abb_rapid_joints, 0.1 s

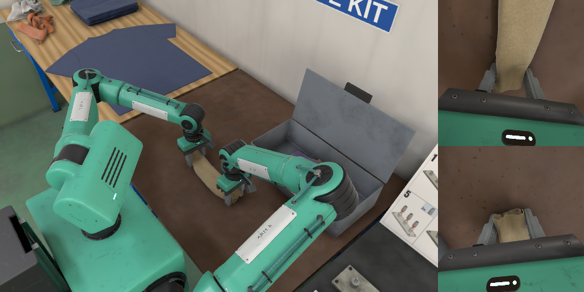R joints 109 3 -117 100 -74 62 -4, 479 77 12, 0 0 -100, -100 -5 0, 47. L joints 92 63 -100 122 86 -82 -36, 481 294 12, 0 0 -100, -100 9 0, 45. Torso joints 510. Base. Camera -7 -480 1012, 43 55 -71, 78 -63 -2
T_ROB_R: MoveAbsJ [109.2,2.7,-117.5,100.5,-73.7,61.8,-4.0], vmax, fine, tool0;
T_ROB_R: g_MoveTo 46.6;
T_ROB_L: MoveAbsJ [91.6,62.7,-99.8,121.5,85.8,-82.4,-35.9], vmax, fine, tool0;
T_ROB_L: g_MoveTo 45.0;
Set_torso [510.0];
Set_base [0.0,0.0,0.0];

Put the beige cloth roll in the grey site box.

T_ROB_R: MoveAbsJ [108.9,2.8,-117.5,100.6,-73.8,61.4,-3.9], vmax, fine, tool0;
T_ROB_R: g_MoveTo 40.6;
T_ROB_L: MoveAbsJ [91.4,62.8,-99.9,121.7,85.2,-82.2,-35.7], vmax, fine, tool0;
T_ROB_L: g_MoveTo 39.1;
Set_base [-0.2,0.0,0.0];
